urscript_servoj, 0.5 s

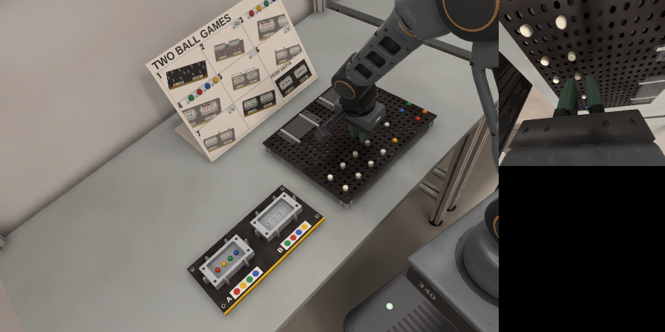R joints 91 26 121 -17 33 -86, 26 -389 52, -16 -3 -99, 17 -99 0, 17. Torso joints 503. Base. Camera 459 50 751, -19 -59 -78, -83 52 -19
servoj([1.5818, 0.4506, 2.1099, -0.2999, 0.5705, -1.4986])
rq_move(208)
set_torso([0.503])
set_base([0.000, 0.000, 0.0000])

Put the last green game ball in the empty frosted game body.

servoj([1.8082, 0.5141, 2.0254, -0.5917, 0.5471, -1.4764])
set_base([0.000, 0.000, 0.0005])
